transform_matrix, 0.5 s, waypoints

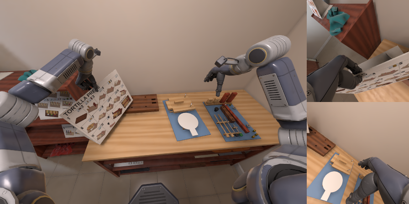R 504 -337 415, 0 0 -100, 100 0 0, 96, tips 15 -12 123, 21 106 124, 4 106 125, -13 107 122, -28 104 102. L 618 293 346, -8 -25 -96, -30 -92 27, 0, tips 14 -40 124, 26 -50 125, 7 -53 125, -10 -43 56, -22 -42 51. Base. Camera 115 -7 730, 69 -6 -72, -9 -100 0
right matrix: 0.000 1.000 -0.003 0.504 1.000 0.000 0.001 -0.337 0.001 -0.003 -1.000 0.415; gripper: 0.096; thumb: 0.015 -0.012 0.123; index: 0.021 0.106 0.124; middle: 0.004 0.106 0.125; ring: -0.013 0.107 0.122; little: -0.028 0.104 0.102
left matrix: 0.951 -0.299 -0.082 0.618 -0.310 -0.916 -0.255 0.293 0.001 0.268 -0.964 0.346; gripper: 0.000; thumb: 0.014 -0.040 0.124; index: 0.026 -0.050 0.125; middle: 0.007 -0.053 0.125; ring: -0.010 -0.043 0.056; little: -0.022 -0.042 0.051
base: 0.000 0.000 0.000

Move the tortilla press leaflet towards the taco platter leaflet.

right matrix: 0.000 1.000 -0.002 0.504 1.000 0.000 0.001 -0.338 0.001 -0.002 -1.000 0.415
left matrix: 0.998 -0.063 -0.013 0.649 -0.064 -0.963 -0.260 0.333 0.004 0.261 -0.965 0.342; thumb: 0.019 -0.071 0.108; index: 0.020 -0.039 0.119; middle: 0.004 -0.037 0.117; ring: -0.011 -0.044 0.055
